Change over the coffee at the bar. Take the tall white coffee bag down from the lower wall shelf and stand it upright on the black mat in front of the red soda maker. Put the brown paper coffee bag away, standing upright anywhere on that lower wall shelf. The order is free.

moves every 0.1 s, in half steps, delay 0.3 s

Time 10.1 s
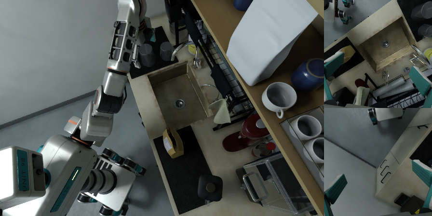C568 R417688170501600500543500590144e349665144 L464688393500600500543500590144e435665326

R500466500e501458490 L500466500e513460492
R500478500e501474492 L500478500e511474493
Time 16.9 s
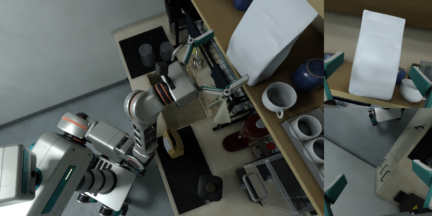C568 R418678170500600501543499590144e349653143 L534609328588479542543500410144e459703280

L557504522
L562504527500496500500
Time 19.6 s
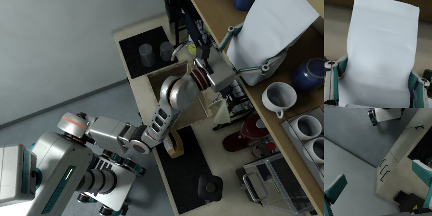C568 R418678170500600501543499590144e349653143 L557610339587480545546500411113e464698294

L415474458500500498510
L404480451
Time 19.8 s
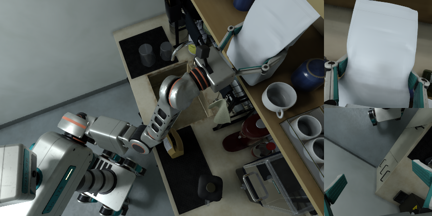C568 R418678170500600501543499590144e349653143 L557609338587480545546500411112e463697294

L404488449
L411494455500500500490
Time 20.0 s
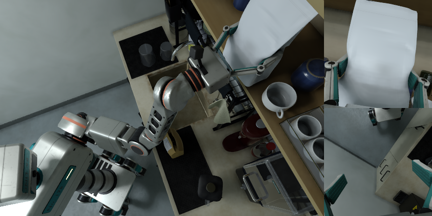C568 R418678171500600501543499590144e349653143 L552607336587480545546500411112e462696292

L426494462
L441496471
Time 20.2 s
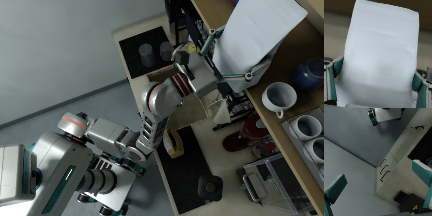C568 R418678170500600501543499590144e349653143 L543605332587479545545500411123e461697287

L463496482
L482496490500498500495
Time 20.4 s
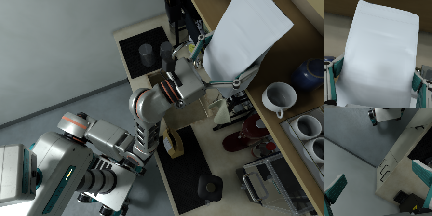C568 R418678170500600501543499590144e349653143 L536605328587479544545500411123e459698282

hold
hold
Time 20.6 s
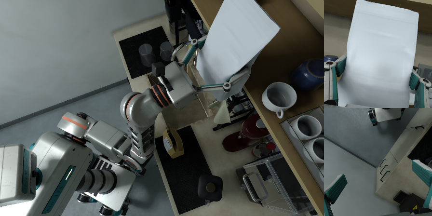C568 R418678170500600501543499590144e349653143 L531605325587479544545500411116e458699279

hold
hold
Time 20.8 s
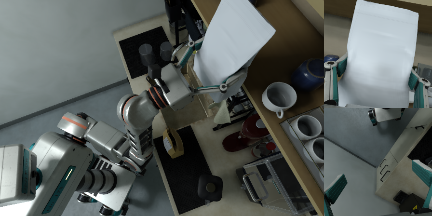C568 R418678170500600501543499590144e349653143 L530605325587480545546500411114e457700278

L496494499500500498496
L498496500500500498508
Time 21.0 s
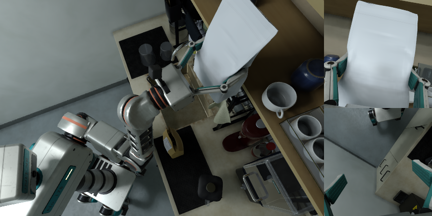C568 R418678170500600501543499590144e349653143 L530605325587480545546500411114e457699278

L498496500500500500490
L498496500500500500490
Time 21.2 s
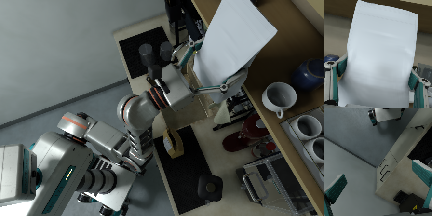C568 R418678170500600501543499590144e349653143 L530605325587480545546500411112e457699278

L498494500500500500497
hold
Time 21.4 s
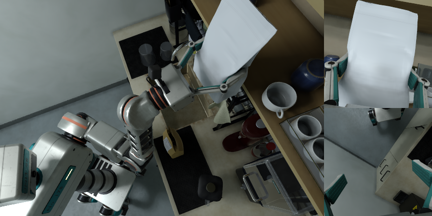C568 R418678170500600501543499590144e349653143 L530605325587479545546500411113e457700278

hold
hold
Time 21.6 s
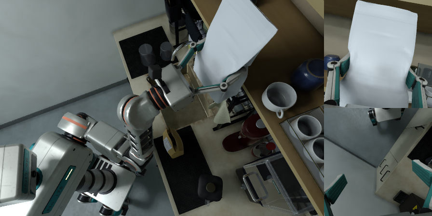C568 R418678170500600501543499590144e349653143 L530605325587480545546500411106e457699278

hold
L478500489502498498500
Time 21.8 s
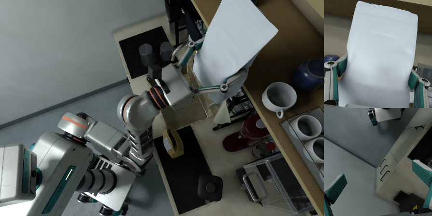C568 R418678170500600501543499590144e349653143 L530605325587480545546500411114e457699278

L458508475502494498496
L442528457502486498509
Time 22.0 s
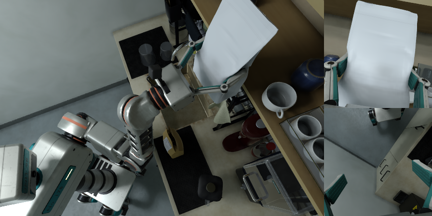C568 R418678170500600501543499590144e349653143 L530605325587480545546500411114e457699278

L438548444500478498500
L450578438500470498500
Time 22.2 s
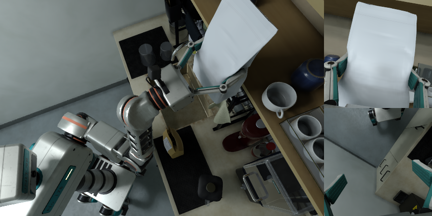C568 R418678170500600501543499590144e349653143 L529606324587479545546500411113e457700277

L468604440503464496495e505626477
L489624447503466496500e515640499
